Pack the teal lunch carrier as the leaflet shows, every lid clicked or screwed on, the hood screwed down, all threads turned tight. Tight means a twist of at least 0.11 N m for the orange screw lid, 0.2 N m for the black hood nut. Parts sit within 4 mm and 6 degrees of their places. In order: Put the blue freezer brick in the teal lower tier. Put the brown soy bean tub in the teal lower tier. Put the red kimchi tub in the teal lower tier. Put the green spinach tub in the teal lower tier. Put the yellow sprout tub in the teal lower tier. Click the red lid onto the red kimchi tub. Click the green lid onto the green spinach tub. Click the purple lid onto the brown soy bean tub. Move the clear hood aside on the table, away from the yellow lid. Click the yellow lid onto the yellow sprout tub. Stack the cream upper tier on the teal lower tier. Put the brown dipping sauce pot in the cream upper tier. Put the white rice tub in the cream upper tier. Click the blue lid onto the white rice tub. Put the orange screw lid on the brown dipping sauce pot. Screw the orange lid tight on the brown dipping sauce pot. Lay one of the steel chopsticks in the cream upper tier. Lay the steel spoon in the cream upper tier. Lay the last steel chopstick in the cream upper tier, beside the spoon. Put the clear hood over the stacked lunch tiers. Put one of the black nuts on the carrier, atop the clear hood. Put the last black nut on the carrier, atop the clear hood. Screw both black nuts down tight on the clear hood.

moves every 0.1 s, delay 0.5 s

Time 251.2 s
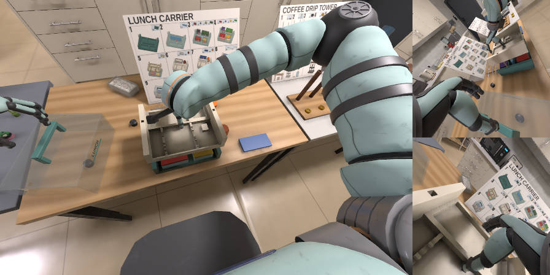C559 R483599328501600499473501596066t512500605i518579605m504579605e559531319 L408574295500600500446500416057t513495604i518426605m504426605e370519208

R501518500500500500500
R501513499
R502510498
R501507499
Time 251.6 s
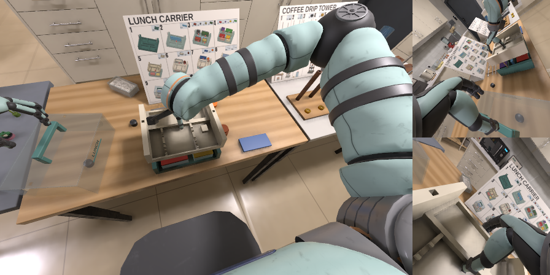C559 R482600329502600500473500596066t512500605i518579605m504579605e558531320 L407574296500600500446500416057t513495604i518426605m504426605e370519209

R501503499
hold
hold
hold
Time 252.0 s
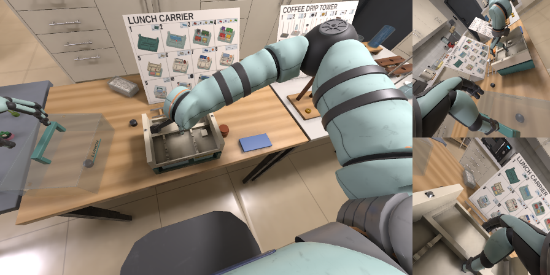C559 R483608328502600500473501596066t512500605i518579605m504579605e557537320 L408574295500600500446500416057t513495604i518426605m504426605e370519208

R501499500t501519500i500487501m500493500
Rt500506500i500496500m500498500
Rt500499500i500501500m500501500
Rt500499500i500501500m500501500
Rt500499500i500502500m500502500
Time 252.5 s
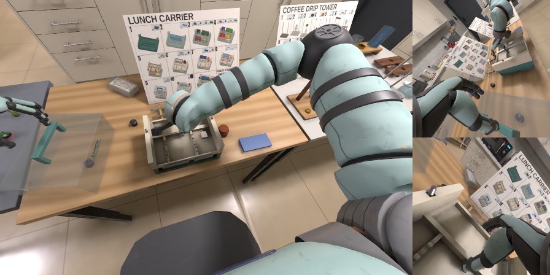C559 R483610328502600500473501596066t512500605i518579605m504579605e557539320 L408574295500600500446500416057t513495604i518426605m504426605e370519208

Rt500499500i500502500m500503500
Rt500498500i500503500m500503500
Rt500498500
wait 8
R502490500e501492500
R506481500t500503500i500497500m500497500e505485499
R517477500t500505500i500495500m500494500
R528474501t500505500i500495500
R538475502500500501500t500505500i500495500m500494500
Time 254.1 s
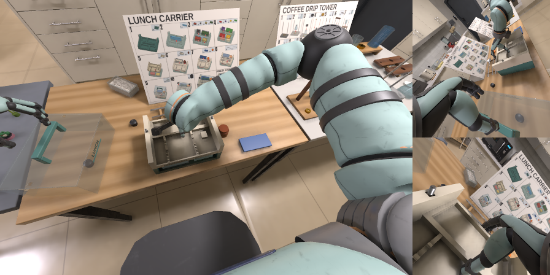C559 R483610329502600500473501596076t512495604i518584605m504584605e557539320 L408574296500600500446500416057t513495604i518426605m504426605e370519208

R544476503t500501500i500499500m500499500
R547477504t500507500i500495500m500497500
R547479503500500500500t500502500i500498500
R547488503500500501500t500507500i500495500m500497500
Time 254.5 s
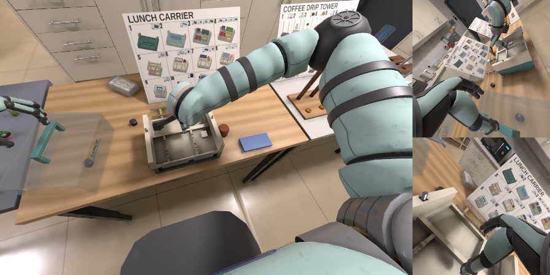C559 R486604328502600500473501596071t512498604i518581605m504581605e561533319 L408574295500600500446500416057t513495604i518426605m504426605e370519208

R544501503t500499500i499500500m500499500
R531518502t500499500i500501500
R516531501i500501500
R506530501e500515504
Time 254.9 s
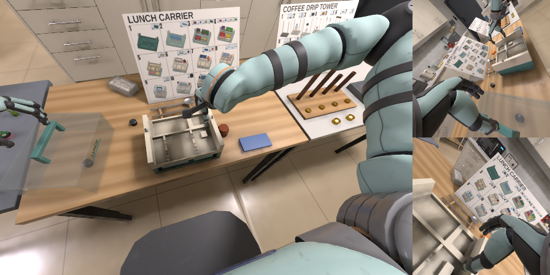C559 R504593330501600500473500596062t512502605i518577605m504577605e581526313 L408574295500600500446500416057t513495604i518426605m504426605e370519208

R501521500e497511505
R500510498e497504504
R501502498e498502502
hold
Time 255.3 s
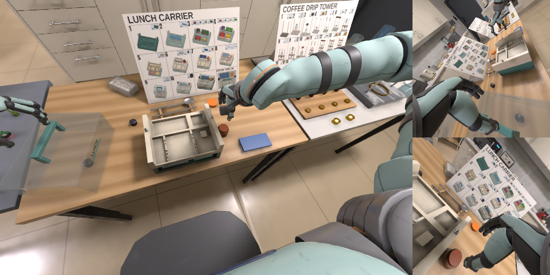C559 R521594331499600500473499596057t512505605i517574605m504574605e599527304 L407574295500600500446500416057t513495604i518426605m504426605e370519208

hold
hold
hold
hold
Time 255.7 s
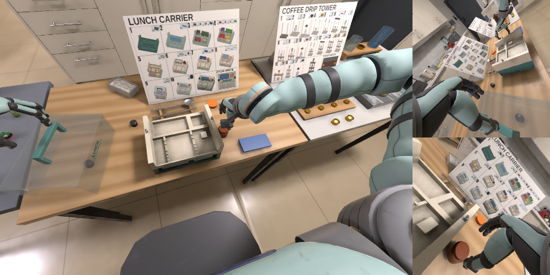C559 R523605331500600500473500596057t512504605i518574605m504574605e598532305 L407574296500600500446500416057t513495604i518426605m504426605e370519209

R500499500
hold
hold
R500498499
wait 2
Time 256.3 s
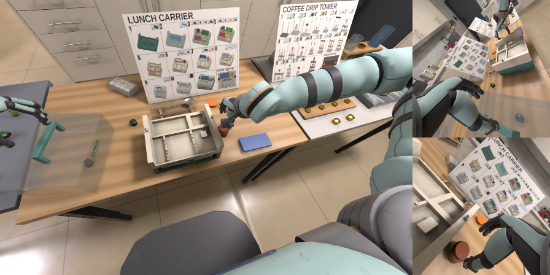C559 R523604331500600500473500596057t512504605i518574605m504574605e599532305 L407574295500600500446500416057t513495604i518426605m504426605e370519208

R501509498500499500500
R501518497
R501523498
R500524498t500503500i500497500m500497500
R500522498t500505500i500495500m500495500
R501518499i500495500
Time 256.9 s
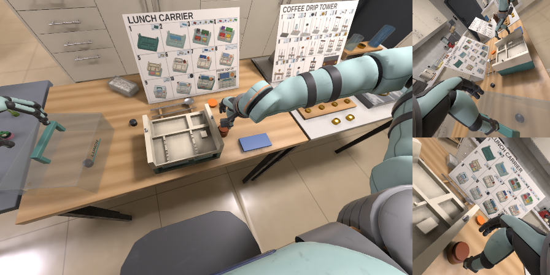C559 R522604332500600500473500596057t512504605i518574605m504574605e598532305 L407574295500600500446500416057t513495604i518426605m504426605e370519208

R501509499t500504500i500495500m500495500
Rt500504500i500495500m500495500
R500499499t500504500i500495500m500495500
Rt500504500i500495500m500495500
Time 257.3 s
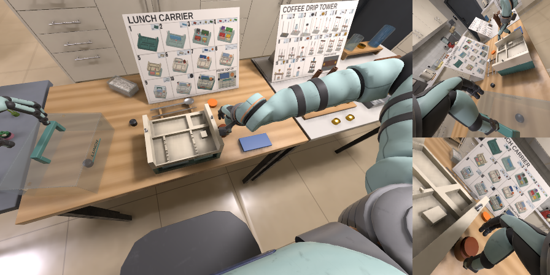C559 R523614331500600500472500596057t512505605i518574605m504574605e597539307 L407574295500600500446500416057t513495604i518426605m504426605e370519208

Rt500504500i500495500m500495500
Rt500499500i500501500m500495500
Rt500504500i500498500m499500500
Rt501510499i500495499m500499499
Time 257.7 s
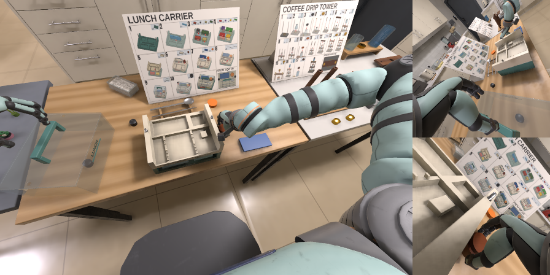C559 R523620331500600500472500596045t513510605i518567605m504568605e596542307 L407574295500600500446500416057t513495604i518426605m504426605e370519208

R501497499t501515498i500491499m500498499
R501489499t501510499i500494499m500498499
R500478500
R500466499e503477496
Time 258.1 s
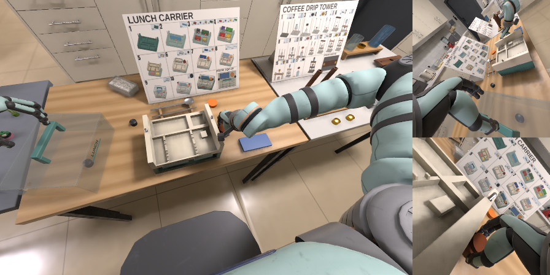C559 R522620331500600500472500596040t512511605i518564605m504563605e596542308 L407574295500600500446500416057t513495604i518426605m504426605e370519208

R501455499t500509499e506471492
R501449499t500510499i500493499m500497500e508470489
R499446499t500511498i500492498e505470489 Le501496503
R491449500t501513498i499491498m500496499
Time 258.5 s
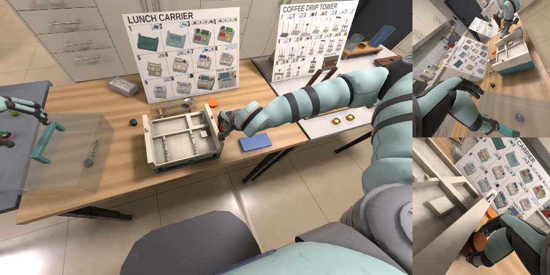C559 R523618331500600500472500596038t513513605i518564605m504564605e597541307 L407574295500600500446500416057t513495604i518426605m504426605e370519208

R482455501
R474470502
R468487502
R467501501
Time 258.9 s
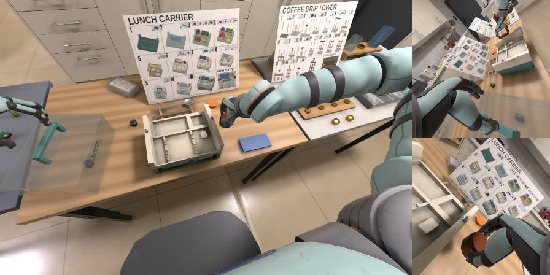C559 R523601331500600500472500596038t512513605i518564605m503564605e600530304 L407575296500600500446500416057t513495604i518426605m504426605e370519209

R468510501
R473522501
R480532501
R490531500e483518510
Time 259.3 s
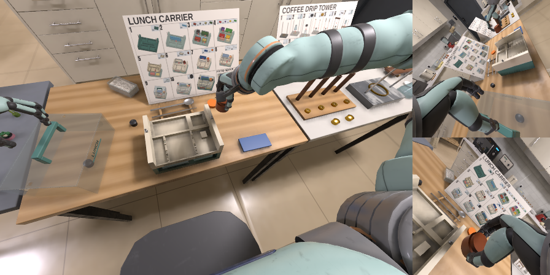C559 R515582332500600500472500596038t512513604i517564605m503563605e595521304 L407574296500600500446500416057t513495604i518426605m504426605e370519209

R498523499
R501511498
R501503499
hold
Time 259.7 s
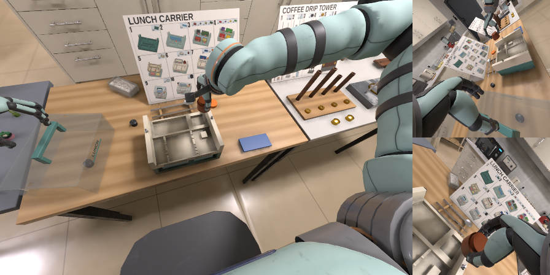C559 R501587333501600500472500596038t512513604i517564605m503563605e580523313 L407574296500600500446500416057t513495604i518426605m504426605e370519209

R501499499500500501500
hold
hold
hold
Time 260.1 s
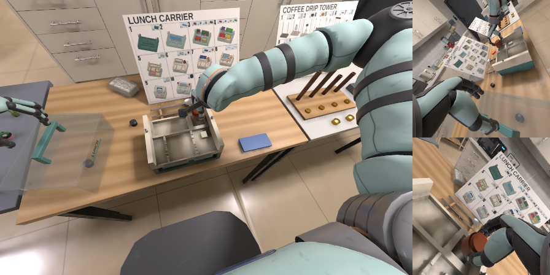C559 R498598333500600500472500596038t512513604i517564605m503563605e576529316 L407574295500600500446500416057t513495604i518426605m504426605e370519208

hold
hold
R501500499
R501503499501500499500
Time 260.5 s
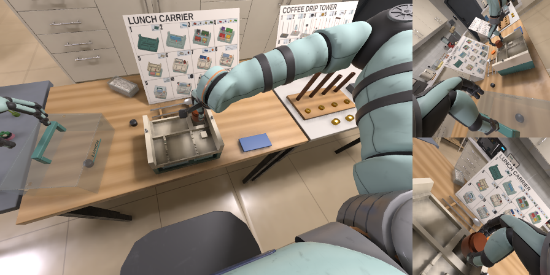C559 R498598333499600500472500596038t512513604i517564605m503563605e576529316 L407574296500600500446500416057t513495604i518426605m504426605e370519208

R501504500
R500504500500501499500t500513498i500492499
R500504499500501499500
R501504499
R501504499
R501504499
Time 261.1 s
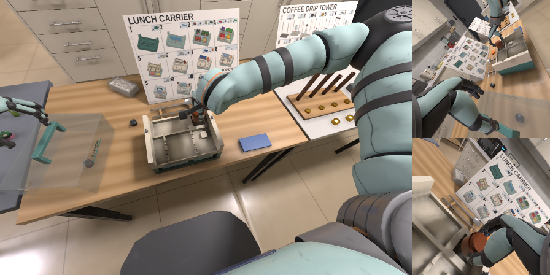C559 R498600333500600501472499596038t512513604i517564605m503563605e576530316 L407574296500600500446500416057t513495604i518426605m504426605e370519208

R501504499
R501504499
R501504499
R501504499
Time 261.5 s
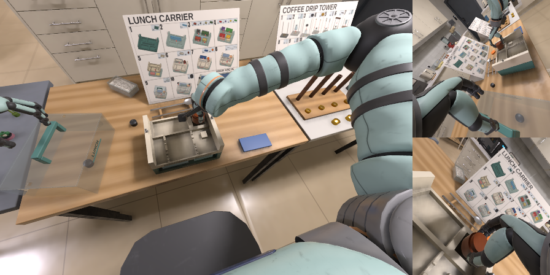C559 R498602333501600501473500596038t512513604i517564605m503563605e574531317 L407574296500600500446500416057t513495604i518426605m504426605e370519208

R501504499
R501503499
R501501499
hold
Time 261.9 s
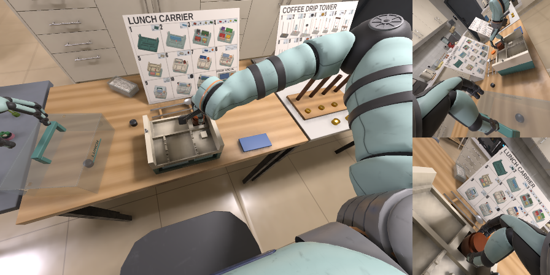C559 R498604333501600501473500596038t512513604i517564605m503563605e574533317 L407574296500600500446500416057t513495604i518426605m504426605e370519208

hold
Rt500509499i500494499m501497499
Rt500502500i500498500m500499500
Rt500499500i500501500m500501500
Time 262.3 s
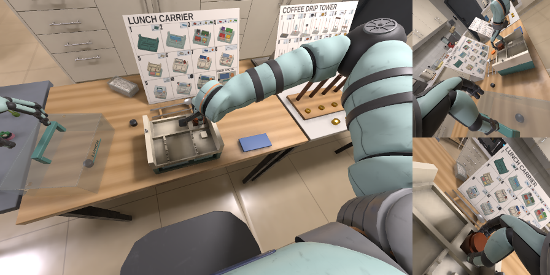C559 R498606333501600501473500596038t512513604i517564605m503563605e574535317 L407574296500600500446500416057t513495604i518426605m504426605e370519208

Rt500499500i500501500m500501500
R501500499t500498500i500502500m500502500
Rt500498500i500503500m500503500
Rt500496500i500505500m500504500
Rt500495500
Ri500504500
Rt500496500
hold
Rt500499500
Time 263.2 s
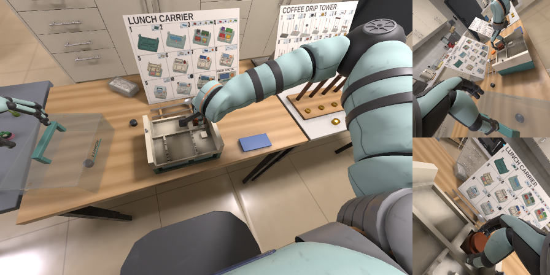C559 R498607333501600501473500596043t511511604i518567605m503567605e574535317 L407574296500600500446500416057t513495604i518426605m504426605e370519208

Rt500501500
Rt500502500
Ri499500500
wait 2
R501490500 L502501508500499500500t500503500i500497500m500497500
R502479500500499500500 L503504519t500505500i500495500m500495500
R508469500500496500500t501501500i501499500m500501500 L505507531500499500500
R516464499500492500500 L507510541500498500500
R526469499500487500500t501501500i501500500 L508512547
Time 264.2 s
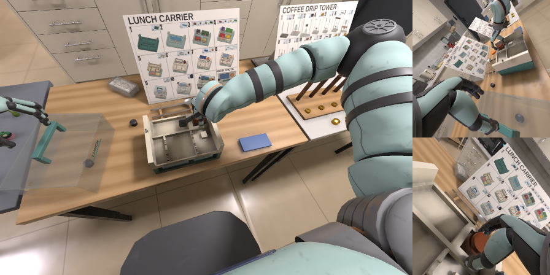C559 R498607333501600501473500596050t511507604i517570605m503569605e574535317 L407574296500600500446500416057t513495604i518426605m504426605e370519208

R533476500500483500500 L508512550501498501500
R536481500499482500500 L508512551501497501500
R536483499499482500500 L508512551501497500500
R535483499499481500500 L507512549502498500500
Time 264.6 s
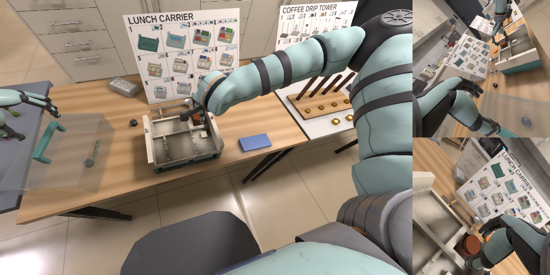C559 R500599333501600501470499595050t512507604i517570605m503569605e577530316 L409577304501600500447500415065t512499605i518422605m504422605e371517218

R535483500499481500500 L506511544502498501500
R535483500499481500500 L505508534
R535483500499481500500 L504505523502499500500
R533483499500482500500 L502502511
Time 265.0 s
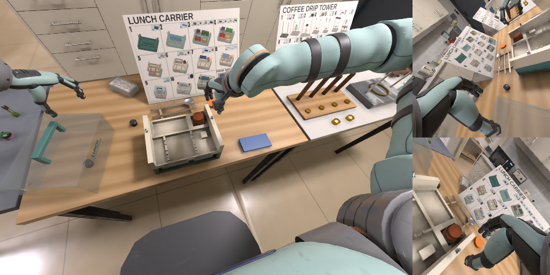C559 R512588333501600501449500586049t512508604i518570605m503570605e596525305 L411583325500600498450499414066t513500605i518421605m504421605e376517240

R530484500500484500500 L500499503501499500500
R523488500499487500500
R516491499499491500500
R509495499
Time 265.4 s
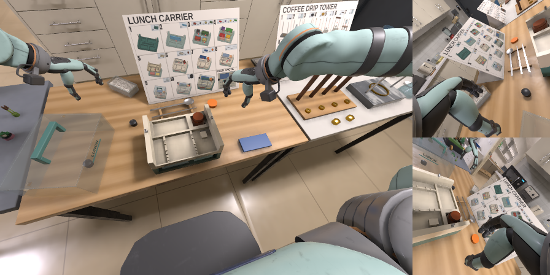C559 R528581333501600501427500568049t512508604i518570605m503570605e612522288 L414588345500600499452499412066t513500605i518421605m504421605e383523257

R503498500500499500500
R500499499
hold
hold
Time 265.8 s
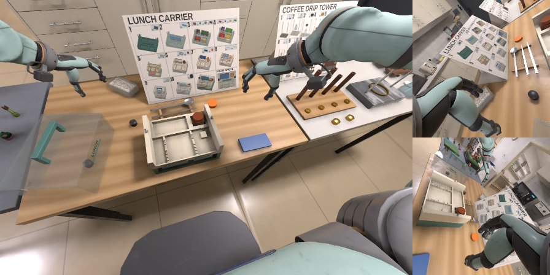C559 R540575333500600501412500548049t512508604i518570605m503570605e618521278 L415589348501600500453500412066t513500605i518421605m504421605e384525260

hold
hold
hold
hold
L500499498 B504500500
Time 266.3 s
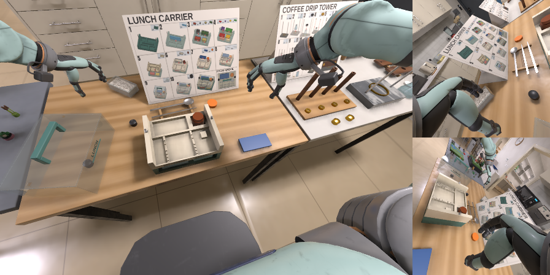C559 R543574333500600501411500545049t512508604i518570605m503570605e619521276 L415589348500600500453500412066t513500605i518421605m504421605e384525260

B515499500
B528497500
B535496499
B534497499
B524498500
hold
R501493488501500500500
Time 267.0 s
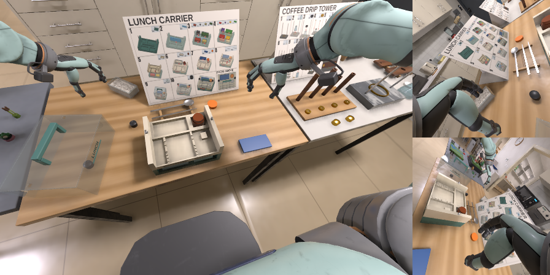C559 R542573334500600501411500545049t512508604i518570605m503570605e619522278 L414588349500600500453501412066t513500605i518421605m504421605e384525262

hold
hold
hold
hold
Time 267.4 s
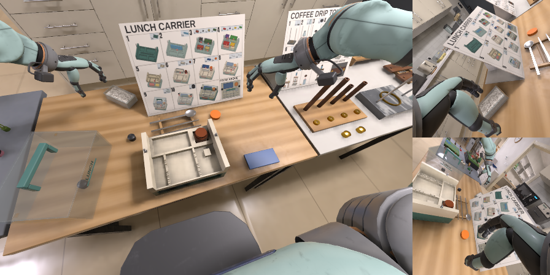C560 R543575332500600499411501545049t512508604i518570605m503570605e619521273 L415590347501600499453499412066t512500605i518421605m504421605e385524257

hold
hold
hold
hold
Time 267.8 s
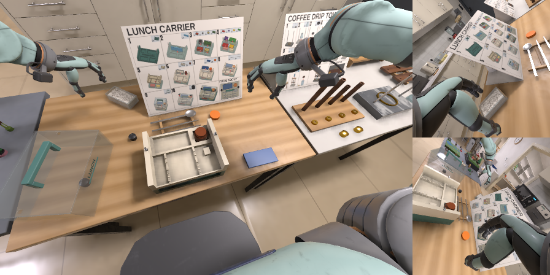C559 R542574333500600501411500545049t512508604i518570605m503570605e619521278 L415588348500600500453501412066t513500605i518421605m504421605e384525262

L501504507
L502509515
L503514524500499500500
L503518530
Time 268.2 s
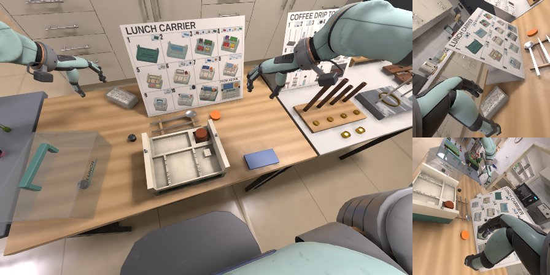C559 R543574332500600500411500545049t512508604i518570605m503570605e619521276 L415589348500600500453500412066t513500605i518421605m504421605e384525259

L503520533501498501500
L504520532
L504516525
L502510517501499501500
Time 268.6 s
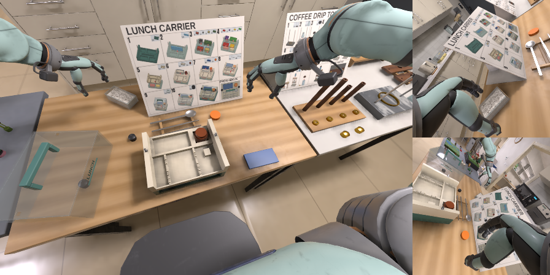C559 R543574333500600500411500545049t512508604i518570605m503570605e619521276 L415591351501600500453500412066t513500605i518421605m504421605e386527263

L501504508
L500501501501499500500
hold
L500498498
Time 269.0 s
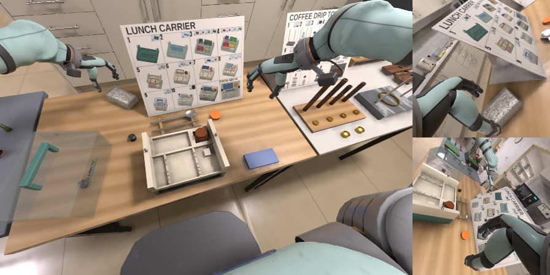C559 R543574333500600500411500545049t512508604i518570605m503570605e619521276 L417600365501600499454499411066t513500605i518421605m504421605e397539275

hold
hold
hold
hold
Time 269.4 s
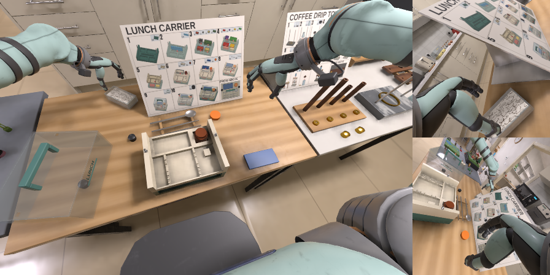C559 R543574332500600500411500545049t512508604i518570605m503570605e619521276 L417604370500600499455499411066t513500605i518421605m504421605e403545279

L500498497
L500497497
hold
hold
hold
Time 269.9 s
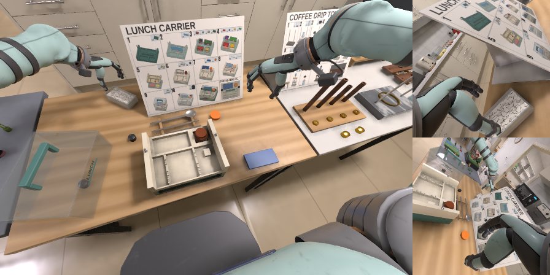C559 R543574333500600500411500545049t512508604i518570605m503570605e619521276 L417604371500600500456500410066t513500605i518421605m504421605e403544279

L501508496
L501518495
L501522495
L501523496501501501500t500497500i500503500m500503500
L501521497t500495500i500505500m500505500e508514504
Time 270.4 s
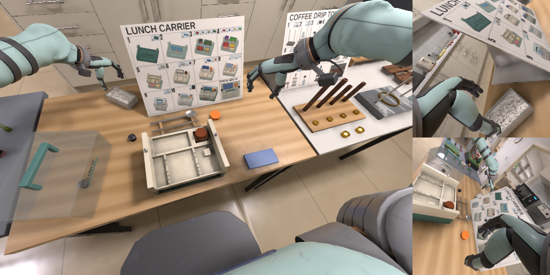C559 R543574333500600500411500545049t512508604i518570605m503570605e619521276 L417603370500600500456500410066t513500605i518421605m504421605e403544279

L500518498500500500500t500495500i500505500
L500509498t500495500i500505500m500505500
Lt500495500i500505500m500505500
Lt500495500i500505500m500505500
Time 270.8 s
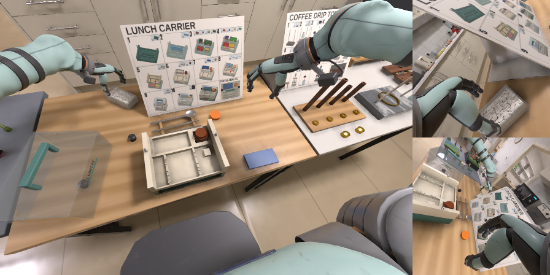C559 R543574333500600500411500545049t512508604i518570605m503570605e619521276 L418610369500600499456500410066t513500605i518421605m504421605e403548279

Lt500498500i500501500m500501500
Lt500493500i500504500m500502499
Lt501487499i499508499m500503499
Lt501485499i499509499m500504499
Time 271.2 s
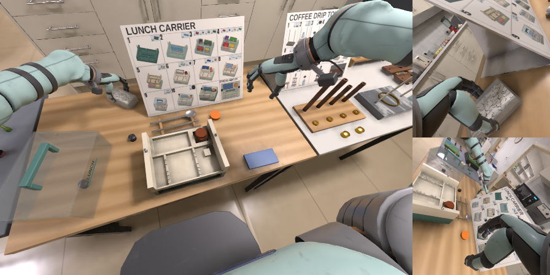C559 R543574333500600500411500545049t512508604i518570605m503570605e619521276 L418618369500600500455500411056t513495605i518427605m504427605e405553279

Lt501485499i500510500m500506500
L500497498i500510500
L500489498
L500478498t500485499m500505499
L500465498
L500454497
L502448494500499500500e493466496
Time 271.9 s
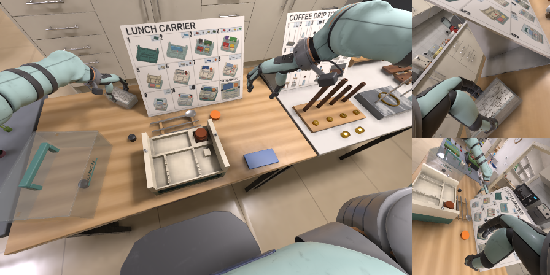C559 R543574333500600500411500545049t512508604i518570605m503570605e619521276 L418619369500600500455500411051t513493604i518429605m504429605e405553279

L506447489500498500500
L514456477500496500500
L521468465500494500500
L525482457500492499500e491454478
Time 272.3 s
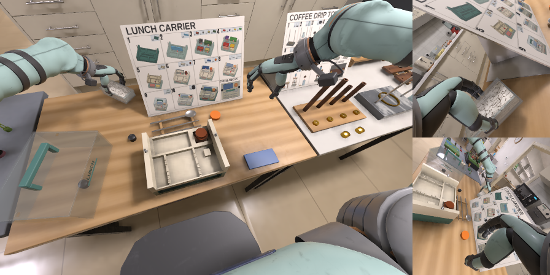C559 R543574332500600500411500545049t512508604i518570605m503570605e619521276 L418608369500600500455500411051t512493604i518430606m503429605e403547278

L529492453499491499500
L531496453499490499500e510458486
L533497455499489499500e509470489
L537497459499487500500e510479494
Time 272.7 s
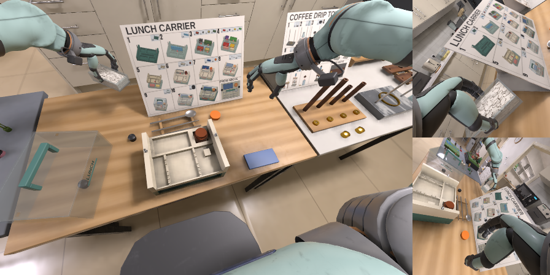C559 R543574332500600500411500545049t512508604i518570605m503570605e619521276 L422588362499600501459500409051t512493604i518430606m503429605e397529273

L540496465499485500500e516484502
L540496474499485499500e524486509
L536497483499486500500
L528497489500489500500
